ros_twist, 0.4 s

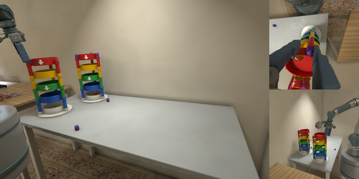R 342 97 359, 20 -3 -98, 37 93 5, 42. Base. Camera -182 -865 397, 86 43 -28, 43 -90 -6

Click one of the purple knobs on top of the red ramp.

twist: {linear: {x: 0.001, y: 0.002, z: 0.051}, angular: {x: -0.09, y: 0.02, z: 0.00}}
gripper: {position: 0.042}
cmd_vel: {linear: {x: 0.000, y: 0.000}, angular: {z: 0.000}}
